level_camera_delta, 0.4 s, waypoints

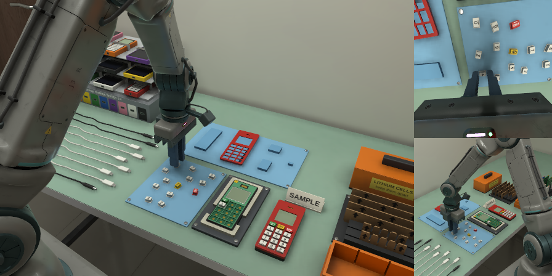R -71 559 722, -1 100 -1, -47 -1 -88, 17. Base. Camera 588, 0 57 82, 100 0 0

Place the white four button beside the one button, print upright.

R501507501 B500500500
